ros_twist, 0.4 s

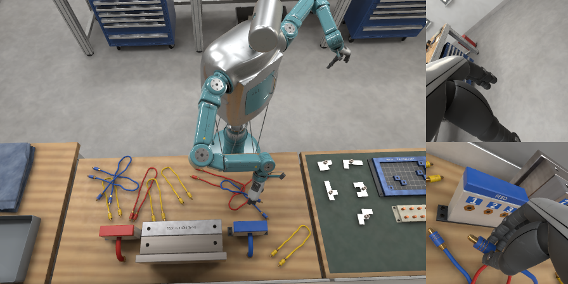R 459 -371 128, 8 5 -100, 23 -97 -3, 10, tips 14 34 124, 21 59 126, 5 58 125. L 269 500 239, 0 0 -100, -34 -94 0, 96, tips 15 12 123, 21 -106 124, 4 -106 125. Base. Camera 580 -735 1354, -35 31 -89, 69 73 -2

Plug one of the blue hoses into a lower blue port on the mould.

right_twist: {linear: {x: -0.167, y: -0.175, z: 0.010}, angular: {x: 0.10, y: 0.01, z: -0.81}}
right_gripper: {position: 0.000}
right_thumb: {thumb_x: 0.000, thumb_y: 0.000, thumb_z: 0.000}
right_index: {index_x: 0.000, index_y: 0.000, index_z: 0.000}
right_middle: {middle_x: 0.000, middle_y: 0.000, middle_z: 0.000}
left_twist: {linear: {x: 0.000, y: 0.000, z: 0.000}, angular: {x: 0.00, y: 0.00, z: 0.00}}
left_gripper: {position: 0.096}
left_thumb: {thumb_x: 0.000, thumb_y: 0.000, thumb_z: 0.000}
left_index: {index_x: 0.000, index_y: 0.000, index_z: 0.000}
left_middle: {middle_x: 0.000, middle_y: 0.000, middle_z: 0.000}
cmd_vel: {linear: {x: 0.000, y: 0.000}, angular: {z: 0.000}}
